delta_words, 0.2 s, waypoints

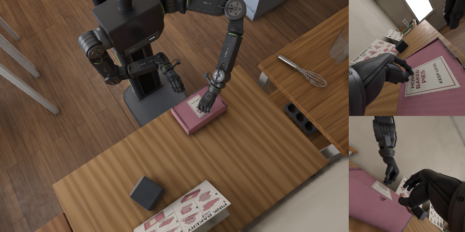R -69 1222 632, 38 59 -71, 26 -81 -53, 26, tips 13 20 104, 18 59 105, 3 59 105, -11 59 102, -23 61 92. L 35 1246 532, -15 97 -20, 59 25 77, 0, tips 13 -48 101, 22 -44 103, 4 -37 102, -11 -42 102, -23 -44 92. Base. Camera 2122, -8 93 37, 100 9 0

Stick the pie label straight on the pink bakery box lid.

R left 84 up 14 near 47 tipaway 6 ccw 6 tipleft 4 open 1t500500500i500500499m501500500r500500500l500500499 L left 12 down 16 away 16 ccw 1t497508504i500499500m499496503r500499500l500499500 B500500500
